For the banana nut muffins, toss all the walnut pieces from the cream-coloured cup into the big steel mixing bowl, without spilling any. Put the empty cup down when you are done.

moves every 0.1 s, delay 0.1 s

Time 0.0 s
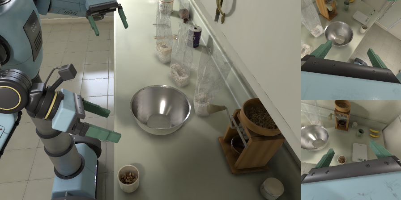C546 R476609330581558510536466413110e388630296 L460610445540565435416498447110e422625532

hold
R498509501501501500500
R494523501503502501500
R490537502505503502500
R486546502507504503500
R483552503507504503500
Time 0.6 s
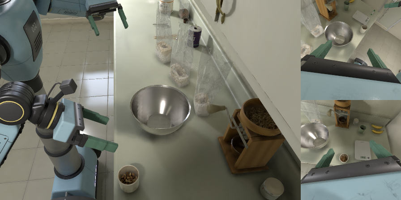C546 R473620330580559511533471410110e384639301 L460610445540565435416498447110e422625532

R483552503507504503500
R483552503507504503500
R483553504507505503500
R485554504507505503500
R487553503507504503500
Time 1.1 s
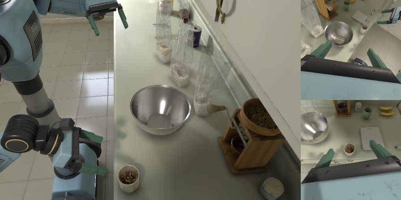C546 R464649332578562512526485405110e362657319 L460610445540565435416498447110e422625532

R490553503507504503500
R494551504507504503500
R498543504506504502500
R501533503505503502500
R502520501
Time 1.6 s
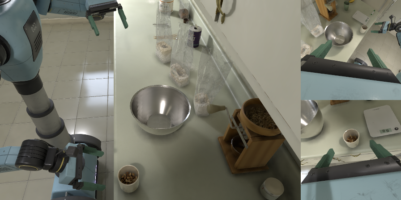C546 R460676334576564514519498402110e349663337 L460610445540565435416498447110e422625532

hold
R500501500
hold
hold
R506505501
R515514501
